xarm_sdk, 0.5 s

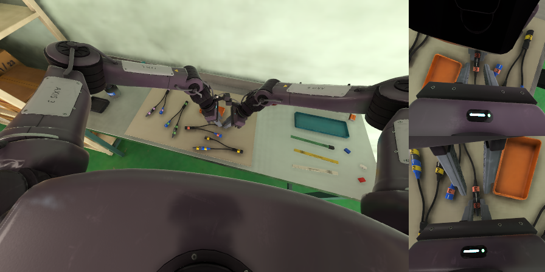R 510 -45 17, -4 45 -89, 100 8 0, 15. L 507 -10 47, 3 -45 -89, -100 -8 0, 32. Base. Camera 120 9 630, 45 7 -89, 15 -99 0
right.set_servo_cartesian([510.4, -45.5, 17.3, -179.9, -27.2, 94.7])
right.set_gripper_position(114)
left.set_servo_cartesian([507.3, -9.9, 47.2, 179.8, -26.8, -85.2])
left.set_gripper_position(245)
base.move(0.0, 0.0, 0.0)

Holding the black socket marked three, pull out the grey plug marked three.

right.set_servo_cartesian([510.5, -45.5, 17.3, -179.9, -27.1, 94.7])
right.set_gripper_position(0)
left.set_servo_cartesian([507.2, -9.9, 47.2, 179.8, -26.8, -85.2])
base.move(0.0, 0.1, 0.0)
